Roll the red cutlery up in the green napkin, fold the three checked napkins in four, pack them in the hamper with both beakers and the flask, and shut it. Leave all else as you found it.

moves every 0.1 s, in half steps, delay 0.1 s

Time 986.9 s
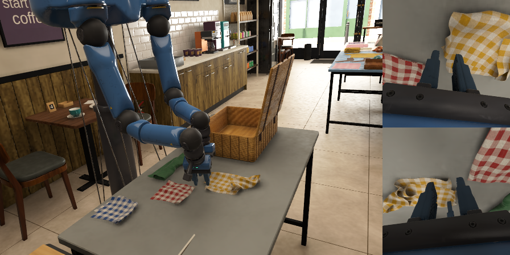C520 R498646498511593536402504520035e429589526 L501654524503598482595492470025e469588608

L497522497
L498518498
L500516500
L498514500
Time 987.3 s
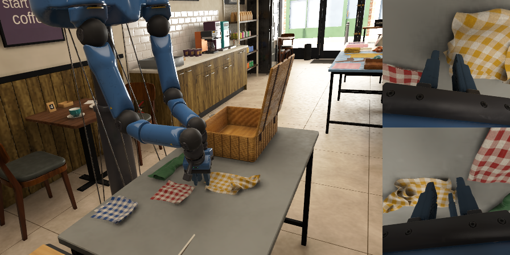C520 R498646498511593536402504520035e429589526 L500659523507598483594488468025e468588607

L498508500
L500502500
hold
hold
L500502500500500500494
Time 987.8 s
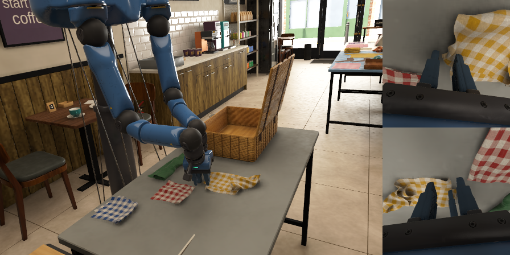C520 R498646498511593536402504520035e429589526 L500661523507598483594488468025e468588607

hold
hold
R500500500
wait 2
L500500500500500500493
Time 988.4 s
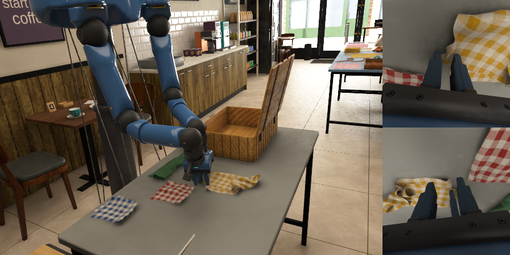C520 R498646498511593536402504520035e429589526 L500661523507598483594488468019e468588607

hold
L500500500
hold
L500500500500500500494
L500500500500500500494
